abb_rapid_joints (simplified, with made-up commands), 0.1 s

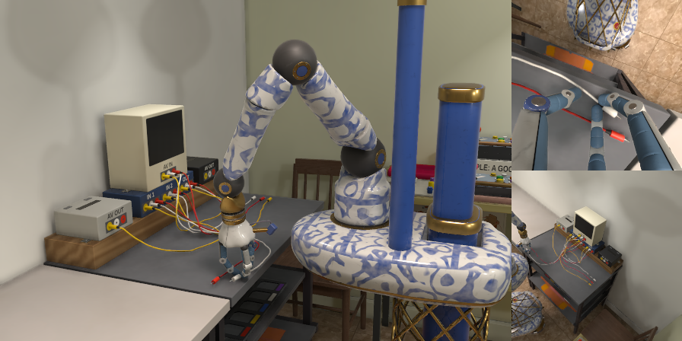R joints -67 39 -33 129 30 28 -69, 328 168 16, -3 -17 -98, 18 97 -18, 22, tips 0 -34 147, 10 5 147, -10 6 147. Torso joints 542. Base. Camera -211 1329 608, 38 -89 -25, -92 -39 -2
MoveAbsJ [-66.9,39.0,-33.4,129.2,29.8,27.9,-69.0], v10, fine, tool0;
g_MoveTo 21.9;
Set_thumb [0.0,-34.2,146.6];
Set_index [10.0,5.3,146.7];
Set_middle [-9.6,6.0,146.6];
Set_torso [541.6];
Set_base [0.0,0.0,0.0];

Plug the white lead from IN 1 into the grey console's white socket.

MoveAbsJ [-66.8,39.2,-33.2,129.2,29.9,27.8,-69.0], v20, fine, tool0;
g_MoveTo 1.8;
Set_thumb [0.0,-34.3,146.9];
Set_index [-3.2,-2.0,139.0];
Set_middle [3.8,-1.1,138.9];
Set_base [0.1,0.0,0.0];
